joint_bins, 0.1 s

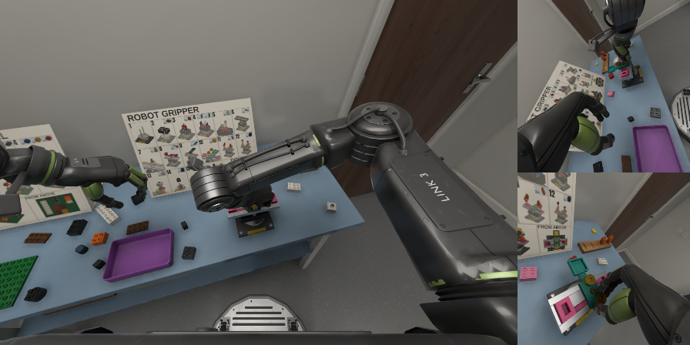R joints 93 0 -102 108 71 -112 152, 376 17 950, 2 -1 -100, 70 -71 2, 16, tips 13 31 124, 23 63 125, 6 62 125, -10 43 56, -22 41 51. L joints 104 96 -95 129 106 -63 -19, 338 307 1038, 1 0 -100, -64 77 0, 31, tips 15 -24 124, 24 -70 126, 6 -70 125, -10 -40 66, -21 -39 59. Torso joints 437. Base. Head 0 49. Camera 99 3 1403, 66 0 -75, 0 -100 0

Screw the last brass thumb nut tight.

128 128 128 128 129 127 129 3 128 127 128 128 128 128 128 129 129 128 128 128 128 128 128 128 128 128 128 128 128 128 83 128 128 128 128 128 128 128 128 128 128 128 128 128 128 128 128 128 128 128 128 128
